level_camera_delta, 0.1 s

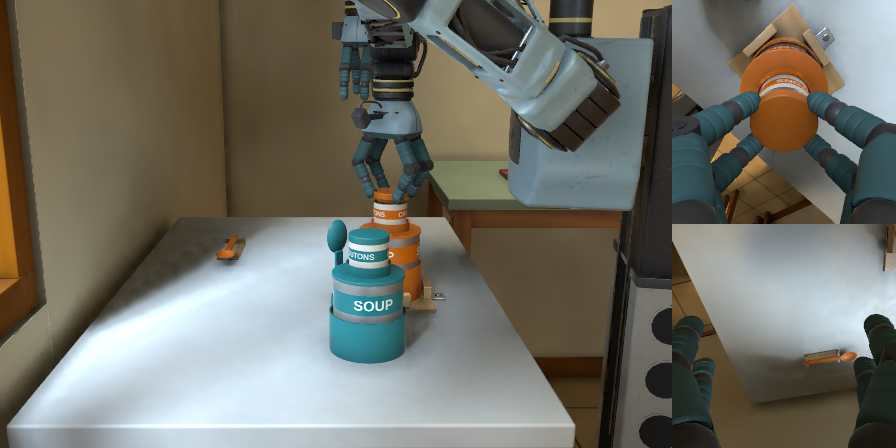R 46 99 1369, 0 100 0, -20 0 -98, 112, tips 19 -66 131, 19 66 131, -19 66 131, -19 -66 131. L 83 224 1063, 0 100 -1, -78 1 62, 31, tips 19 23 129, 19 -24 130, -19 -24 130, -19 24 130. Base. Camera 396, 0 25 97, 100 0 0

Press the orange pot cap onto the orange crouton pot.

R500500500500500500500 L500511500500500500485t498471487i501545472m501544472r501456473 B500500500
